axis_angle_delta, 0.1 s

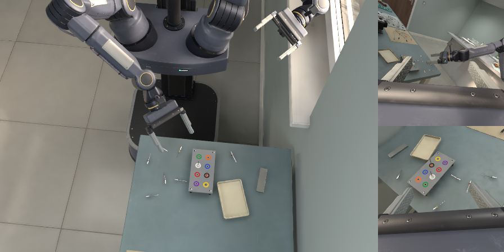R 542 72 109, 57 52 -63, 66 -75 -2, 110. L 273 344 318, 73 -67 -7, -60 -69 41, 110. Camera 1257 160 1396, -51 -3 -86, -10 100 2

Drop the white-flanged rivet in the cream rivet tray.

right position: 0.4 2.7 -0.4; rotation: -0.06 -0.15 -0.99 6.6
left position: 0.0 0.0 0.0; rotation: 0.20 -0.98 -0.09 0.1
